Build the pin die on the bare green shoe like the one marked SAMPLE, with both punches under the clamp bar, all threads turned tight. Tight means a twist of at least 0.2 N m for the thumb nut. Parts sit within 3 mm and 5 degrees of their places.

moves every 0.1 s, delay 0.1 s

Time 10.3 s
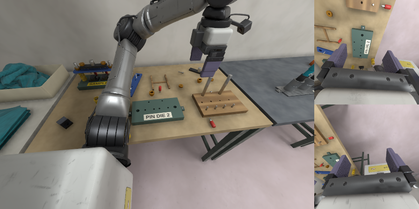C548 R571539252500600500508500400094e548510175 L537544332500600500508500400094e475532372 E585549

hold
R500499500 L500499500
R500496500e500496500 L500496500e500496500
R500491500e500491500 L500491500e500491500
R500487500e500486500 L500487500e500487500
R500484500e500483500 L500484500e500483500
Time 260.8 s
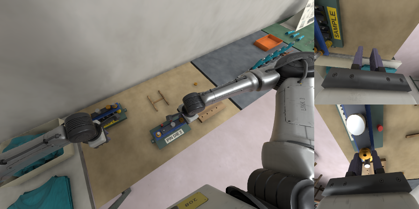C562 R537642302500600500450500586029e611563315 L441628274500600500551500414021e376578224 E476562

R496500490
R524500502
R539500512
R527500513
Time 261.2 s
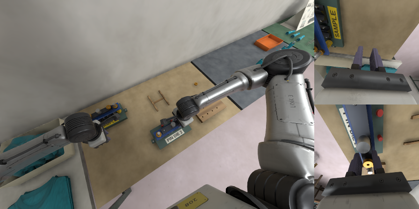C562 R534642299500600500450500586029e608564317 L440628274500600500551500414021e376578224 E476562

R503500508
R476500498e472496515
R462500489
R474500487
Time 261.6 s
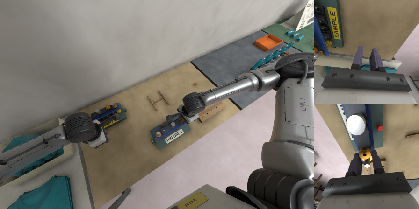C562 R537642302500600500450500586029e611563315 L441628274500600500551500414021e376578224 E476562

R496500490
R523500501
R538500512
R527500514
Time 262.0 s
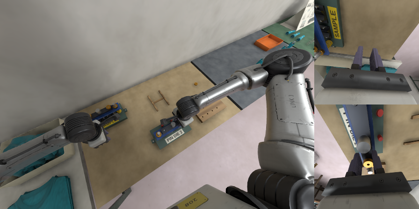C562 R534641299500600500450500586029e608563317 L440628274500600500551500414021e376578224 E476562

R503500509
R476500498
R462500489e455499522
R474500486e466499515
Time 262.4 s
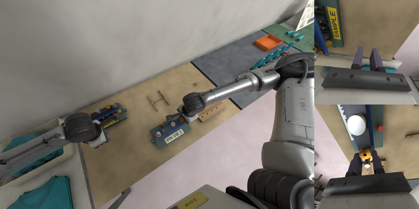C562 R537641302500600500450500586029e611564315 L441628274500600500551500414021e376578224 E476562

R497500490e495498503
R523500502
R538501512
R527501513
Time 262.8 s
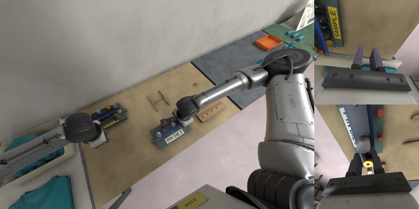C562 R534642299500600500450500586029e608563317 L440629274500600500551500414021e376578224 E476562

R504500508
R477500498
R462500489
R473500487
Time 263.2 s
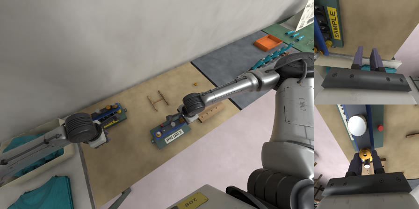C562 R537642302500600500450500586029e611564315 L441629274500600500551500414021e376578224 E476562

R496500491
R524500502
R538500512e544497478
R527500513e529495484
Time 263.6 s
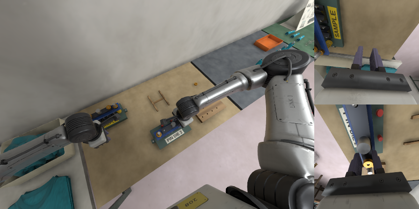C562 R534642299500600500450500586029e608564317 L440629274500600500551500414021e376578224 E476562

R503500508e503498498
R476500498e474500514
R462500489e456500522
R474499487e470499515
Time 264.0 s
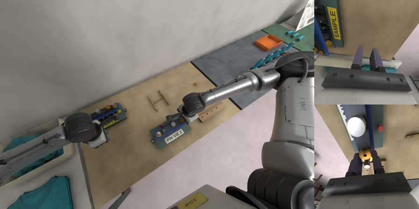C562 R537641302500600500450500586029e611563315 L441628274500600500551500414021e376578224 E476562

R495500491
R512501499
R518500508
R513499508
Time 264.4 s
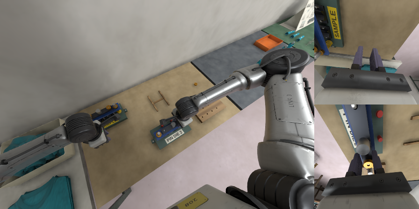C562 R533642298500600500450500586029e605564318 L440629274500600500551500414021e376578224 E476562

R505500503
hold
hold
R489500498
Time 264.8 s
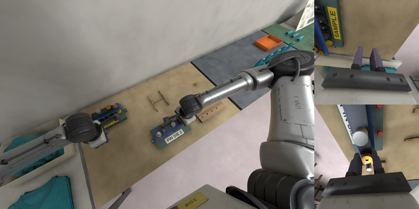C562 R536642300500600500450500586029e609563316 L440629274500600500551500414021e376578224 E476562

R479500496
R484500494
R500500494
R524500502
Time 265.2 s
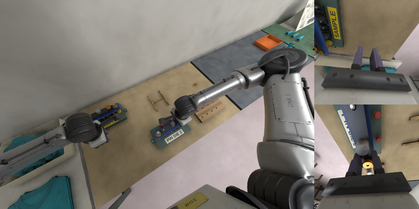C562 R530642299500600500450500586029e603564319 L440629274500600500551500414021e376578224 E476562

R538500512
R526500513e534506482
R503500508e507506496
R477500498e476504513
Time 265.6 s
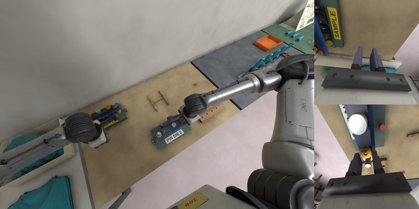C562 R541642302500600500450500586029e616564312 L441628274500600500551500414021e376578224 E476562

R462500489
R473500487
R495500490
R513500500
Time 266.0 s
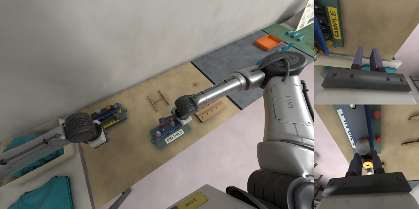C562 R530642299500600500450500586029e604566318 L440628274500600500551500414021e376578224 E476562

R519500508
R513500507
hold
hold
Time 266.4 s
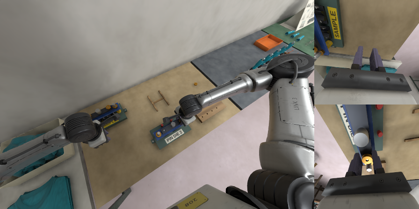C562 R536642300500600500450500586029e610566315 L440628274500600500551500414021e376578223 E476562

R500500500
R498500500
R489500498
R480500496
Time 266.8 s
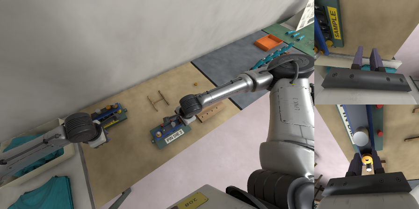C562 R535642300500600500450500586029e610566316 L440628274500600500551500414021e376578224 E476562

R486500494
R499500494
R512500500
R518500508e520495491
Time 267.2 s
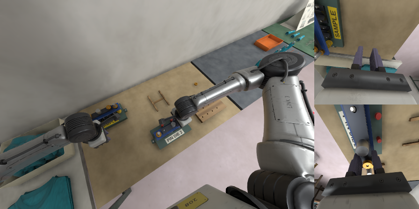C562 R531642298500600500450500586029e605567318 L440628274500600500551500414021e376578224 E476562

R513500508
R505501503
hold
hold
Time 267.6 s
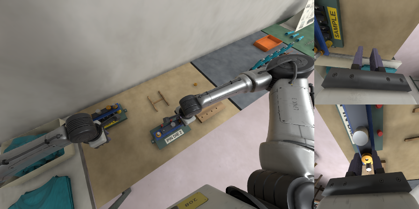C562 R536643300500600500450500586029e610567315 L441630274500600500551500414021e376579223 E476562

R500486500500500500512
R502474504
R510476520
R519486536
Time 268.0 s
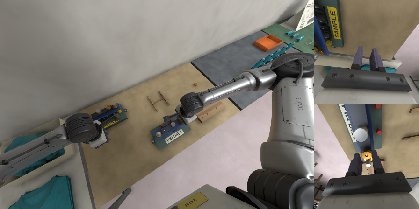C562 R536637301500600500450500586029e612564315 L440629274500600500551500414021e376579224 E476562

R523496544
R524504546
R523508547e513499491
R523510547
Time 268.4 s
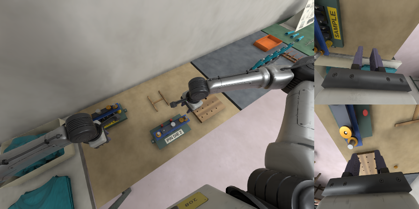C562 R545634318500600500450500586041e622563308 L440629274500600500551500414021e376579223 E476562

R523511547
R524513546
R524514545
R523515545
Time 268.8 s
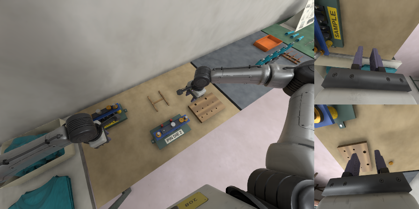C562 R555640339500600500450500586041e624564307 L440630274500600500551500414021e376579224 E476562

R522516545
R522517545
R521518545e484506511
R522519544
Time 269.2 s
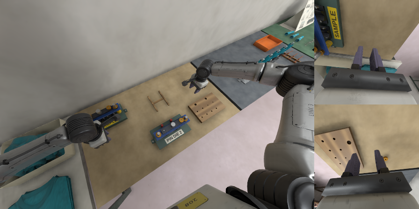C562 R565647359500600500450500586041e621567309 L440630274500600500551500414021e376579224 E476562

R521520544
R521523543
R519526540
R517528536
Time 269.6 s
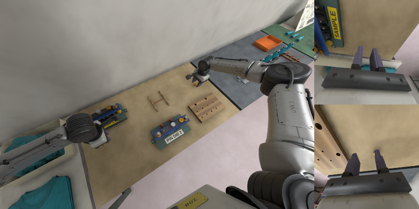C562 R575656378500600499450500586041e612573315 L440630274500600500551500414021e376579224 E476562

R511528525
R505525512
R501515504
hold
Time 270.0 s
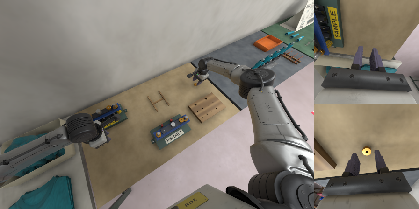C562 R581667389499600500450500586041e600585318 L440630274500600500551500414021e376579224 E476562

R499500500
hold
R500502500500500500504
R500506500
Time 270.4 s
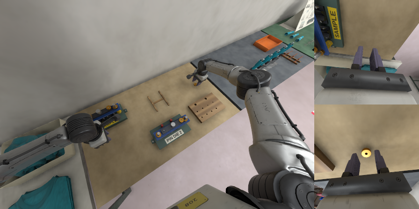C562 R581668390500600500450500586041e599585318 L440630274500600500551500414021e376579224 E476562

R500511500
R501513500
R500513500
R500508500
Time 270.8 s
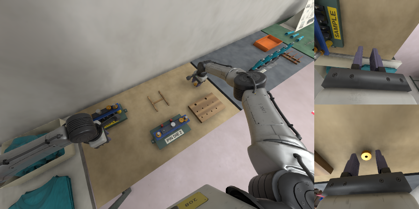C562 R581672390500600500450500586045e597589319 L440630274500600500551500414021e376579224 E476562

hold
hold
hold
hold
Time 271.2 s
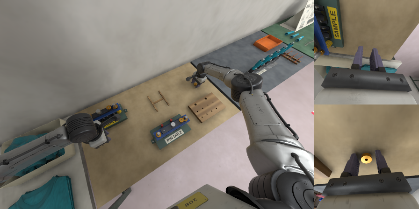C562 R581674390500600500450500586045e596590319 L440630274500600500551500414021e376579223 E476562

R500500500500500500460
R500500500500500500460
R500500500500500500460
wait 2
R500500500500500500464
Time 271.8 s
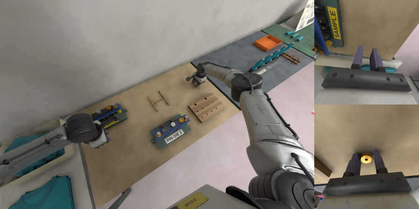C562 R581674390500600500450500586032e596590319 L440630274500600500551500414021e376579224 E476562

hold
hold
R499493499500499500500e505490500
R497480496e514479501
